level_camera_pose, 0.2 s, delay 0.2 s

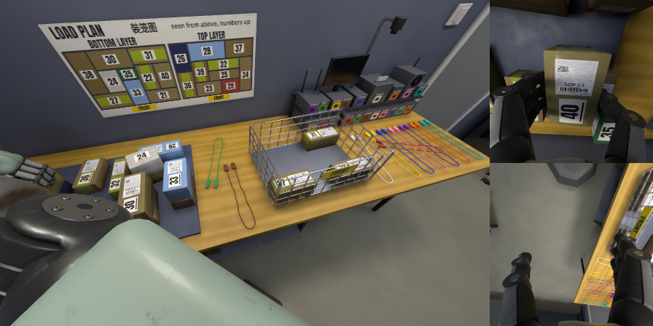R 454 221 114, 0 100 0, -54 0 84, 126, tips 0 -75 145, 23 74 147, 0 74 147, -23 74 147. L -710 487 329, 0 100 0, -96 0 -27, 76, tips 0 50 145, 23 -44 147, 0 -44 147, -23 -44 146. Base. Head 29 49. Camera 615, 0 75 66, 100 0 0
R614555279500600500446500584126t500500500i500500500m500500500r500500500 L322622332500600500404500473076t500500500i500500500m500500500r500500500 B500500500 E500500

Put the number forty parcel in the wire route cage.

L323617332500600500403500474057t500484499i500511499m500511499r500510499
